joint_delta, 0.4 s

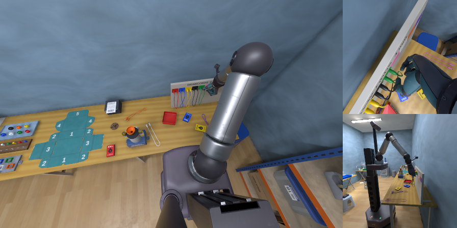R joints 26 44 1 92 16 26 52, 595 -174 230, 28 60 -75, 19 -80 -57, 13, tips 18 27 107, 17 67 108, 6 44 73, -10 42 63, -21 40 57. Torso joints 791. Base. Camera 11 146 901, 51 -5 -86, -10 -99 0

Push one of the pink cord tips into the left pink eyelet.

R524426476589500507501497t500502499i500498501m500500501r500499502l500500503 B500500500
